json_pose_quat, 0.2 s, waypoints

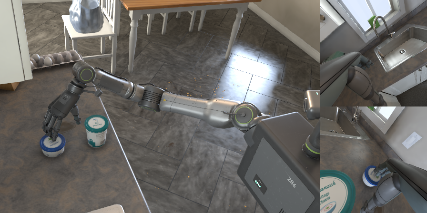R 720 -570 73, 2 2 -100, 87 50 3, 111, tips 18 -10 148, 25 122 149, 7 115 152, -15 122 145, -33 121 124. L 443 404 329, 0 0 -100, -100 0 0, 114, tips 18 13 147, 25 -124 148, 5 -124 149, -15 -125 145, -33 -123 122. Camera 869 429 1073, -37 -66 -65, -91 39 12
{"right": {"position": [0.720, -0.570, 0.073], "rotation": [0.005, 0.502, 0.865, 0.013], "gripper": 0.111, "thumb": [0.018, -0.010, 0.148], "index": [0.025, 0.122, 0.149], "middle": [0.007, 0.115, 0.152], "ring": [-0.015, 0.122, 0.145], "little": [-0.033, 0.121, 0.124]}, "left": {"position": [0.443, 0.404, 0.329], "rotation": [0.000, 0.707, -0.707, -0.002], "gripper": 0.114, "thumb": [0.018, 0.013, 0.147], "index": [0.025, -0.124, 0.148], "middle": [0.005, -0.124, 0.149], "ring": [-0.015, -0.125, 0.145], "little": [-0.033, -0.123, 0.122]}}

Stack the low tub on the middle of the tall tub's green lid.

{"right": {"position": [0.756, -0.550, 0.078], "rotation": [0.003, 0.502, 0.865, 0.008], "gripper": 0.113, "thumb": [0.018, -0.011, 0.148], "middle": [0.005, 0.120, 0.149], "little": [-0.033, 0.120, 0.124]}, "left": {"position": [0.442, 0.404, 0.329], "rotation": [0.000, 0.707, -0.707, -0.001]}}
